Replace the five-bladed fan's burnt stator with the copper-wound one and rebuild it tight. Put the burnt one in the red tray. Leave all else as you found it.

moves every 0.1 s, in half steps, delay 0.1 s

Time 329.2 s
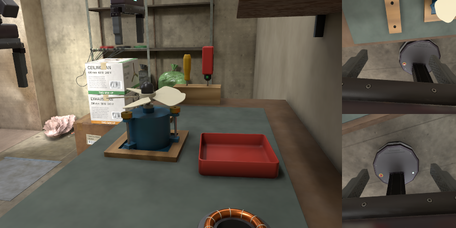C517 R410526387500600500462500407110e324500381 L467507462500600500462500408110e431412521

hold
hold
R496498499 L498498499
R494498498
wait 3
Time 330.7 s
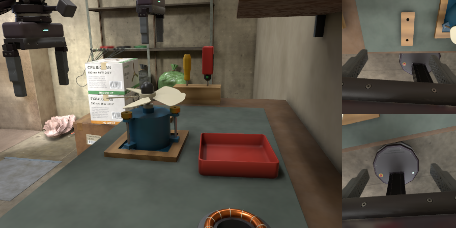C517 R435527392500600500471500404110e347500379 L486507473500600500471500404110e442412526

B539511526
R491498498 B533509522
B524507517
B515504511
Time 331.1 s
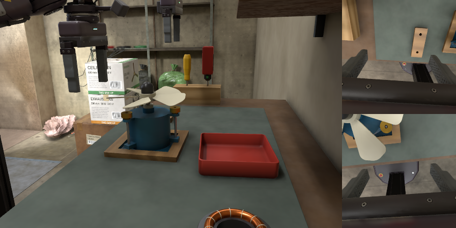C517 R457527400499600500479500402110e372500378 L501507484500600500479500402110e453411535

hold
hold
hold
hold
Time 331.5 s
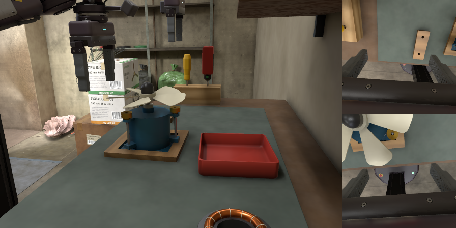C517 R457526400500600500480500402110e374500378 L500506484500600500479500402110e454411536

hold
hold
hold
hold
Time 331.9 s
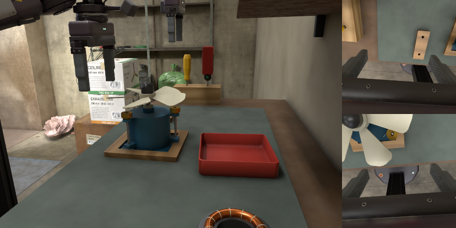C517 R458527400500600500480500402110e375500378 L501507485500600500479500402110e454412536

hold
R497498498
R504496498500498497500
R518492499497496490500
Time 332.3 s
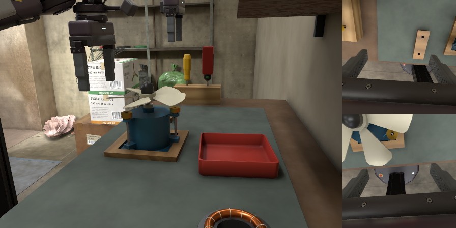C517 R458526400501600500480500402110e375500378 L501507485500600500479500402110e454411536

R536484500495494481500
R552474502491490473500 L498500499
R563464507490486464500
R573456511489482459500
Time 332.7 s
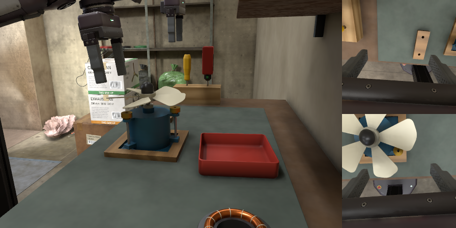C517 R470521401521598494488497401110e381500370 L501507485500600500479500402110e454412536

R578448518490478454500
R579442526493474451500
R572440534493468451500
R560444540493462454500
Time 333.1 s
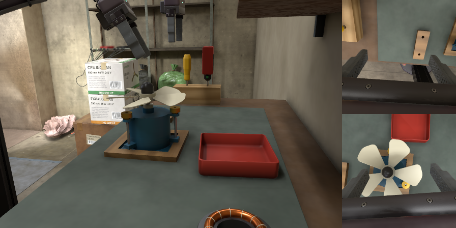C517 R487509407555583495506490401110e393495354 L501507485500600500479500402110e454412536

R545452540493458457500e555450416
R528466535496456463500e555438411
R511484524495456473500e545428413
R497502510494458485500e533422419
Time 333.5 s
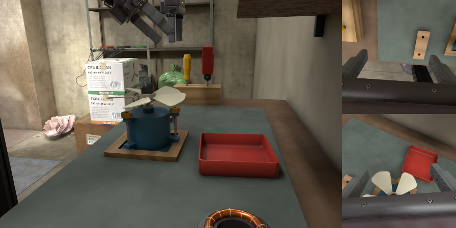C517 R495502414574566512533480408110e405481335 L501507485500600500479500402110e454412536

R483516492495460493500e522416423
R474528472495466503500e512414426
R465538450495472513500e503414434
R459540435495478519500e493414441
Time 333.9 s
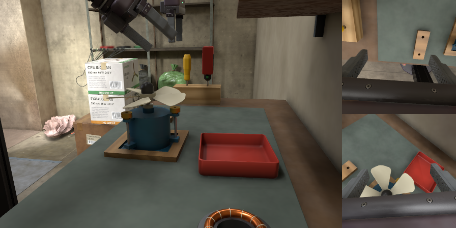C517 R490508409568568528556477420110e407462318 L501507485500600500479500402110e454412536

R457538425497486523500e484420449
R455532421499492524500e479426458
R454526423500498526500e476436466
R454520429500502526500e475448473
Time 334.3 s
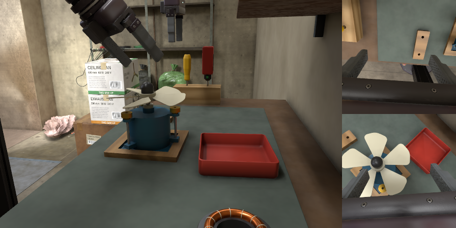C517 R481515392552579531564488424110e402446308 L501507484500600500479500402110e454412536

R458514437500504523500e474458477
R464510449501504518500e477470484
R471506462502504514500e485476490
R477504474501504511500e492482494
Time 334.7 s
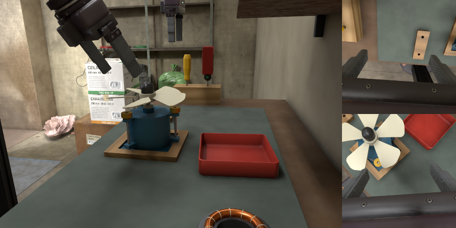C517 R473518381542585531563497423110e397439305 L501507484500600500479500402110e454412536

R487500487
hold
hold
hold
hold
